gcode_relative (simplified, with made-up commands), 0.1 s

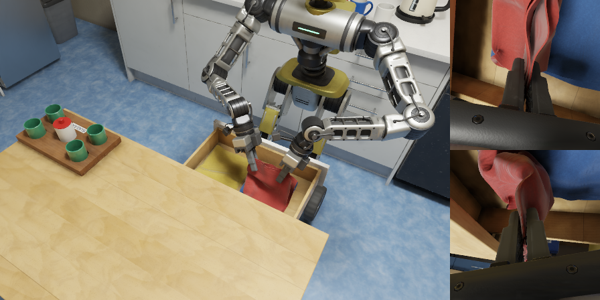R 477 20 806, 26 50 -82, -95 -1 -30, 6. L 476 116 807, 30 -22 -93, -95 -1 -30, 4. Base. Camera 1186 333 1691, -59 -36 -72, -53 85 1

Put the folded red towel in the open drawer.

T1 G91 G1 X-8.1 Y0.2 Z-9.5 A0.1 B0.5 C0.0 S6.5
T2 G91 G1 X-7.5 Y0.3 Z-10.7 A-0.1 B0.5 C0.0 S0.0
